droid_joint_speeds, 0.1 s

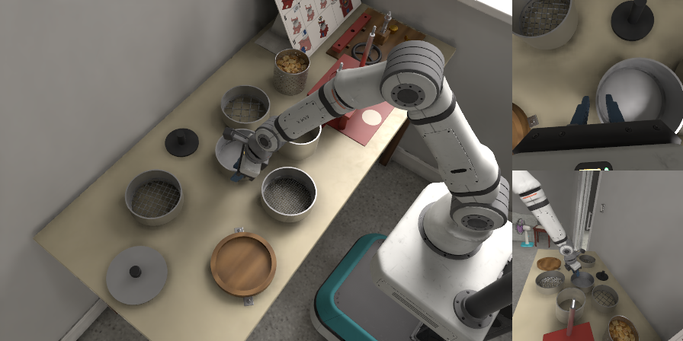R joints -21 35 112 -158 -11 -31, 594 227 808, 34 21 -92, 52 -85 0, 30. Torso joints 423. Camera 170 702 1879, 31 -41 -86, -76 -65 4

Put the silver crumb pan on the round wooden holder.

[0.00, 0.06, -0.01, 0.11, 0.05, -0.11, 0.99, 0.000]
